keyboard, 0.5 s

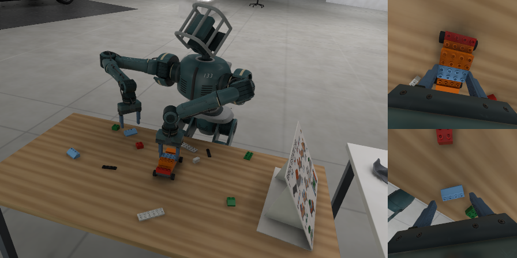R -275 765 1323, 0 100 0, -82 0 -58, 79. L -53 760 1047, 0 100 0, -97 0 23, 63. Base. Camera 828, 4 50 86, 100 -7 0

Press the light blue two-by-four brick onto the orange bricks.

R> d1 f39 q1 L> a3 r15 s1 k1 j1 z15
